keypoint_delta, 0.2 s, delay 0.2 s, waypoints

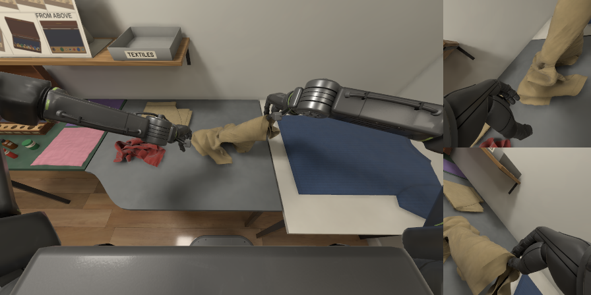R 165 361 398, -5 98 18, -28 -19 94, 0, tips 13 32 104, 18 45 106, 8 45 106, -10 38 102, -23 72 92. L -142 474 359, 0 100 0, -21 0 -98, 50, tips 13 -8 105, 18 -70 105, 3 -71 105, -10 -72 102, -22 -70 93. Base. Head 0 54. Camera 635, 0 81 58, 100 0 0

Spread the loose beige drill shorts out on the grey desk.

R504495499499499501499499501t504533480i498479490m497488494r500500500l500499500 L500500500501500505498499497t500500500i500500500m500500500r500500500l499498498 B500500500 E498497
